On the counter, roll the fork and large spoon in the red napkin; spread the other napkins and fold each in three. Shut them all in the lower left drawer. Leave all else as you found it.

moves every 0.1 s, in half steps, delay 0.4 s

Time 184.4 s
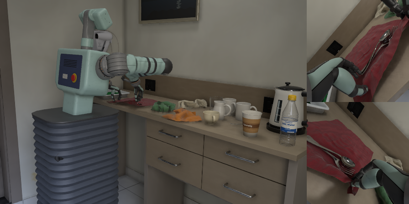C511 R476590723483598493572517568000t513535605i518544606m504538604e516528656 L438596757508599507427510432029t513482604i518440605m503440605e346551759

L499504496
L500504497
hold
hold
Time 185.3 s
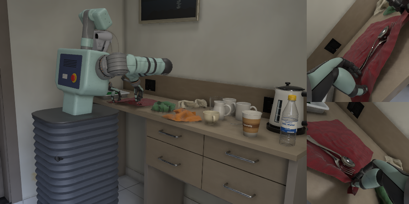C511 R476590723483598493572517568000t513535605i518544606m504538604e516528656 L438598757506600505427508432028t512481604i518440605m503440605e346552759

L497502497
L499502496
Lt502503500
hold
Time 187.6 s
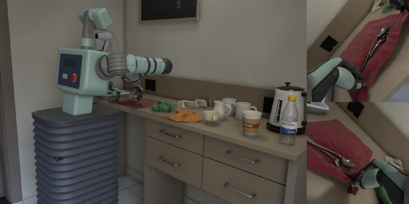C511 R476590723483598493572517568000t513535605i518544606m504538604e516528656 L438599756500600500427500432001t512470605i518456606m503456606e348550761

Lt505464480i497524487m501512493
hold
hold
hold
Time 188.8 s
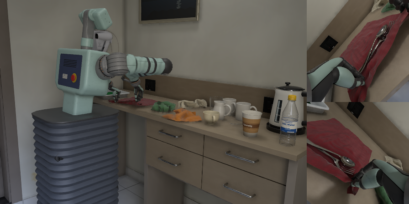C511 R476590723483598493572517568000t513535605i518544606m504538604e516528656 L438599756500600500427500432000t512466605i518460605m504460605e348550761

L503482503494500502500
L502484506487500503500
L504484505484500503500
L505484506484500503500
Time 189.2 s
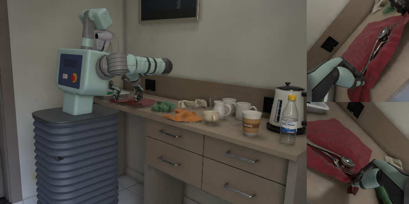C511 R476590724483598493572517568000t513535605i518544606m504538604e516528656 L438596757500600500427500432000t512466605i518460605m504460605e349549761

L504484505487500503500
L501488502490498503500
L502492499
hold
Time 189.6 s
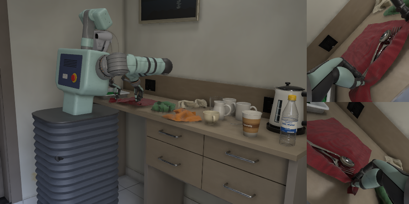C511 R476590724483598493572517568000t513535605i518544606m504538604e516528656 L439593758498600491427492432000t512466605i518460605m504460605e349544763

hold
R502496499 L500496500
R503496500498500501500 L501496502498500501500
R505494503498500504500 L505496503497500503500
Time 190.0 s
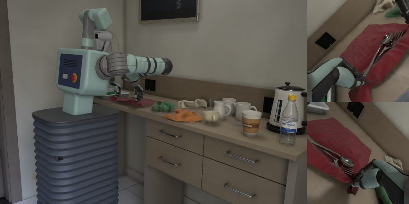C511 R476590723483598493572517568000t513535605i518544606m504538604e516528656 L439591759496599484428487432000t512466605i518460605m504460605e350543763

R511492506497500505500 L508494506495500504500
R513490510495502507500 L509494508494500505500
R515490511495502507500 L511494509494500505500
R515490511495500507500 L510492512494500505500
R515490511497500508500 L510494512492500507500
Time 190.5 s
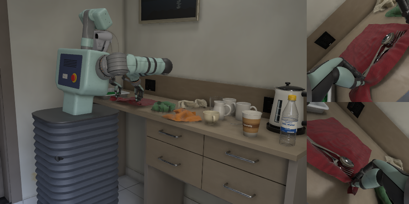C511 R477589724481598492571519567000t513535605i518544606m504538604e517528656 L440591760495598483428484432000t512466605i518460605m504460605e352542764

R515492511495500510500 L512494511492500507500
R516494513494500508500t502524490 L511496509494500505500
R516498513495500507500 L511496509494500508500
R516500513495500507500 L513496510494500508500
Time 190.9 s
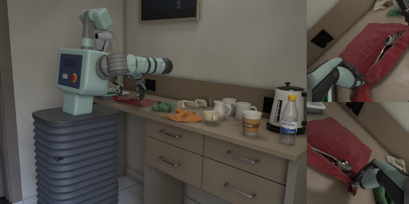C511 R480588727476596489571525566000t513535605i518544606m504538604e517528656 L442590762491597478429478433000t512466605i518460605m504460605e354542765

R516500513495500507500 L513498510494500508500
R516500513495500507500 L513498510494500508500
R518500511494502508500 L513498510494500508500
R518500511494502508500 L512498511492500507500
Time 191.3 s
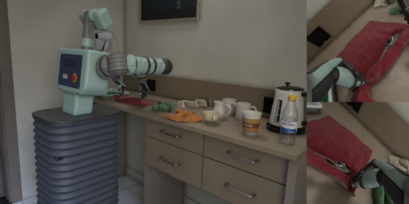C511 R483587731469594484569534565000t513536605i518545606m504538604e516529656 L445590765485595472430470435000t512466605i518460605m504460605e361542766

R515502511495500507500 L512500508492500507500
R515502511497500505500 L512502508494500508500
R515504511495500507500 L512502508495500507500
R515508511494500505500 L511504509495500507500
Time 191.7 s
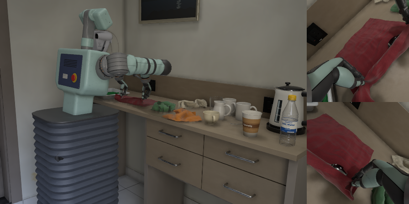C511 R487588734464591479567541562000t512538605i518544606m504538603e514530658 L448590768479592466432462437000t512466605i518460605m504460605e366542767

R515508511495500504500 L511504509495500507500
R513508510497500505500 L509504508494500505500
R512506508497500505500 L510504505494500505500
R511504506497500503500 L510502505497500505500
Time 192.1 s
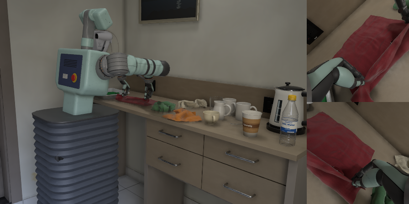C511 R490589737459588475564547560000t512538605i518544606m504538603e511532661 L450591770474589462435455439000t512466605i518460605m504460605e372543767

R507502502497502503500 L505500503498500504500
R503500500 L503498500
R502498499500500500500 L500498500500500500500
hold
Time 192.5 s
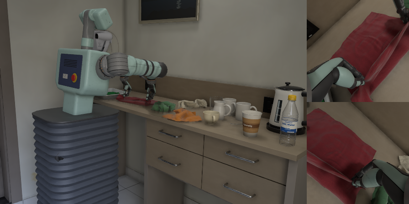C511 R493592740455585472562552559000t512538605i518544606m504538603e508534664 L452593772470585458437449442000t512466605i518460605m504460605e377543767

L500496497
hold
hold
hold
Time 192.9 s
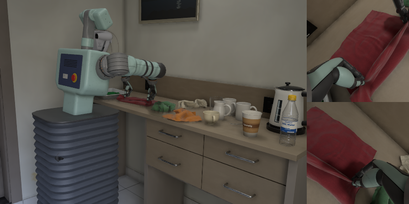C511 R494592740454584472562553558000t512538605i518544606m504538603e508534664 L453594773469585457438447442000t512466605i518460605m504460605e378544767

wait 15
R504500499498500501500 L502500499497500503500
R507504502495500504500 L503504500494500505500
R507508505494500505500 L504506502495500507500
R507510505494500508500 L505508503495500507500
R507512502495500507500 L504508502495500507500
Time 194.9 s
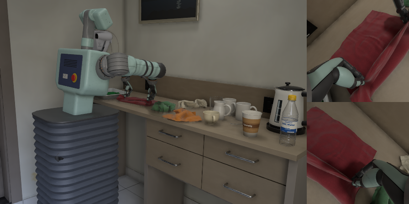C511 R494592741454584471562553558000t512538605i518544606m504538603e508534664 L453593773469584456438447442000t512466605i518460605m504460605e378544767

R504514499495500504500 L502508499495500504500
R503510497497500503500 L499508498497500503500
R500508497498500501500 L499506498
R500504497498500501500 L500502497500500503500
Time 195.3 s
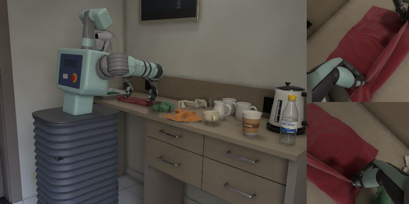C511 R495595742450580468559559555000t512538605i518544606m504538603e503536668 L454596774465581453441441445000t512466605i518460605m504461605e382544767

hold
hold
hold
Rt502518492i498485494m500499499
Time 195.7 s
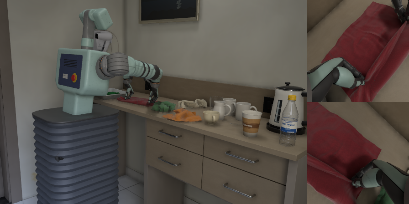C511 R496598743448578465558562554000t512538605i518544606m504538603e499538671 L454598774462579451442439446000t512466605i518460605m504461605e384545766

Rt501504497i499496498m500507501
Rt500488500i499509500m499516502
Rt500482500i498514500
Rt501480501i499516500m499511502
Rt500488500i498513498m500514503
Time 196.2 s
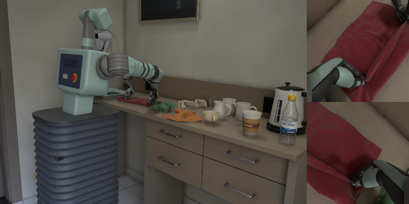C511 R496598743448578465558562554000t513539605i519544606m504538603e498538671 L454598774462578451442439446000t512466605i518460605m504461605e384545766

R500500494t500496500i498511498m500514503
Ri498510499m500514502
Rm500514502
Rm500514503
